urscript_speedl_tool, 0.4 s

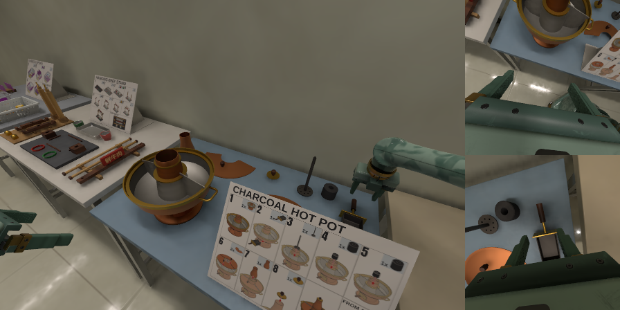R 458 512 474, 10 98 17, 87 -1 -50, 56. L -370 344 227, 23 82 52, 91 0 -40, 110. Base. Head -16 36. Camera 643, 0 59 81, 100 0 0

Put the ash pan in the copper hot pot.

speedl(in_tool([0.008, 0.003, 0.156, -0.01, 0.10, 0.03]), a=5) # right
rq_move(124) # right
speedl(in_tool([0.000, 0.000, 0.000, 0.00, 0.00, 0.00]), a=5) # left
rq_move(0) # left
set_base([0.000, 0.000, 0.000])
set_head([0.00, 0.00])
